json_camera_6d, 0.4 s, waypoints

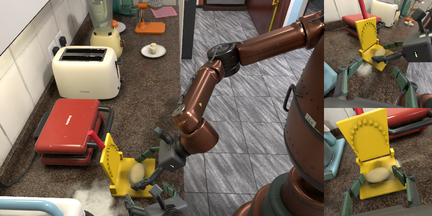R -78 211 895, -72 50 49, 4 -67 74, 96. L -41 248 788, -36 -7 93, 92 -21 33, 105. Camera 798, 0 -74 -68
{"right": {"position": [-0.078, 0.211, 0.895], "rotation": [-0.695, -0.548, -0.465, 0.038, -0.674, 0.738], "gripper": 0.096}, "left": {"position": [-0.041, 0.248, 0.788], "rotation": [-0.166, -0.976, -0.142, 0.920, -0.205, 0.334], "gripper": 0.105}}

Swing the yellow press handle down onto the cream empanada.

{"right": {"position": [-0.075, 0.196, 0.881], "rotation": [-0.709, -0.538, -0.456, 0.037, -0.674, 0.737], "gripper": 0.096}, "left": {"position": [-0.041, 0.248, 0.788], "rotation": [-0.166, -0.976, -0.142, 0.920, -0.205, 0.334], "gripper": 0.105}}
